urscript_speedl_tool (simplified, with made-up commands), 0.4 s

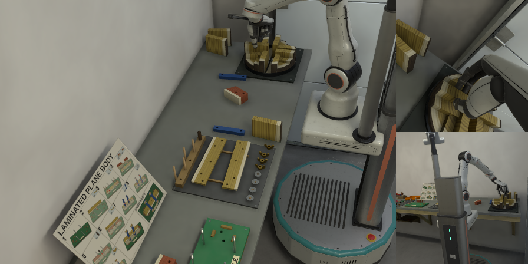R 186 1177 1909, 0 100 2, 34 -2 94, 21, tips 21 45 176, 34 87 178, 9 88 177, -15 61 79, -31 59 73. Base. Camera 2164, -6 68 73, 100 9 0

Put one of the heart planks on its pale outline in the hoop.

speedl(in_tool([0.003, 0.000, 0.023, 0.00, 0.00, 0.00]), a=5)
rq_move(243)
set_thumb([0.000, 0.000, 0.000])
set_index([0.000, 0.000, 0.000])
set_middle([0.000, 0.000, 0.000])
set_ring([0.000, 0.000, 0.000])
set_little([0.000, 0.000, 0.000])
set_base([0.000, 0.000, 0.000])
